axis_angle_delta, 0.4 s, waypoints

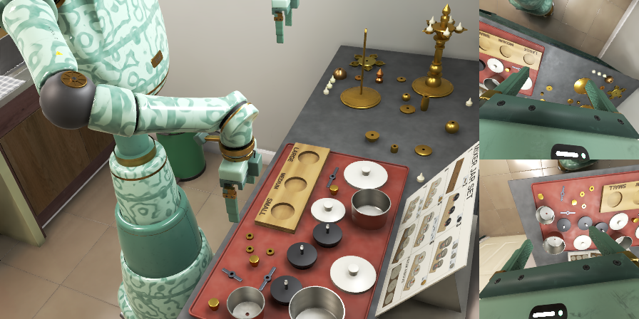R 444 -304 334, -1 -1 -100, 0 100 -1, 110. L 384 382 387, 0 0 -100, 0 100 0, 110. Base. Camera 717 -1014 1061, -27 72 -63, 95 28 -9

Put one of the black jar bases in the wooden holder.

right position: 0.1 0.2 0.0; rotation: -0.75 0.50 -0.42 0.1
left position: 0.1 0.2 -0.1; rotation: -0.95 0.32 -0.02 0.1
base: 1.3 5.8 0.6
